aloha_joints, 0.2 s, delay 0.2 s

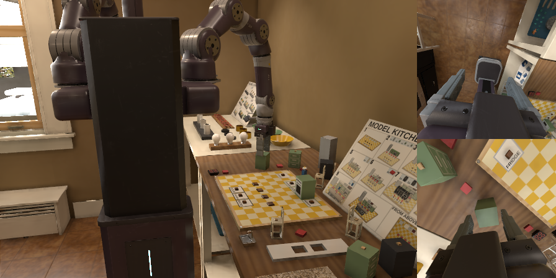R joints 55 50 47 72 0 11 76, 267 -484 78, 0 0 -100, -75 66 0, 64. L joints -13 36 20 96 0 28 13, 452 98 256, 0 0 -100, 0 -100 0, 94. Torso joints 910. Base. Camera -904 -56 493, 95 -15 -28, -16 -99 -2
[-0.225, 0.622, 0.353, 1.680, -0.001, 0.487, 0.226, 1.00, 0.961, 0.868, 0.823, 1.263, 0.005, 0.188, 1.321, 0.68, 0.910, 0.000, 0.000, 0.000]

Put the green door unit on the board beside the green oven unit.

[-0.225, 0.622, 0.353, 1.680, -0.001, 0.487, 0.226, 1.00, 0.960, 0.947, 0.817, 1.207, 0.007, 0.170, 1.321, 0.68, 0.910, 0.000, 0.000, 0.000]
